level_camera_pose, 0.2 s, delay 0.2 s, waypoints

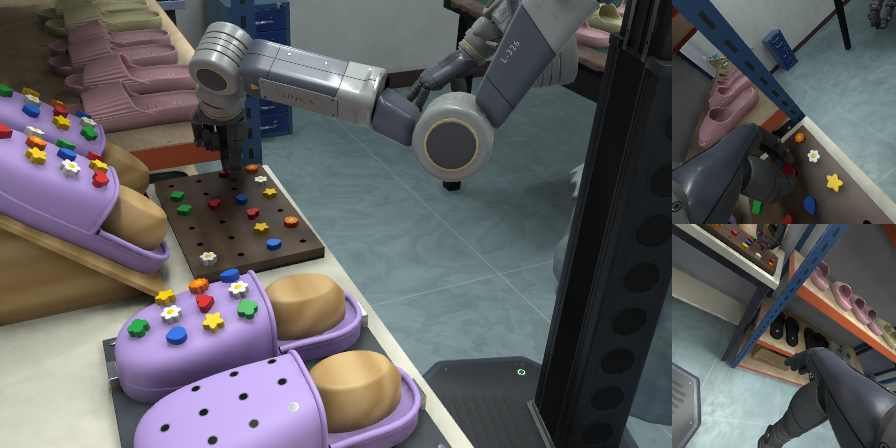R 201 511 1246, 0 100 0, -100 0 -9, 96, tips 15 -12 123, 21 106 124, 4 106 125, -13 107 122, -28 104 102. L -153 469 955, 0 100 1, 26 1 -97, 11, tips 15 -32 124, 24 -59 125, 6 -59 125, -10 -40 60, -21 -40 54. Base. Camera 523, 0 51 86, 100 -1 0
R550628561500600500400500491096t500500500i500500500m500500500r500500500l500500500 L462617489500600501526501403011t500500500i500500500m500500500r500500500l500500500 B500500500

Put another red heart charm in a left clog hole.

L464609481500600503554502416000t501491497i499504499m500504498r500499498l500499497
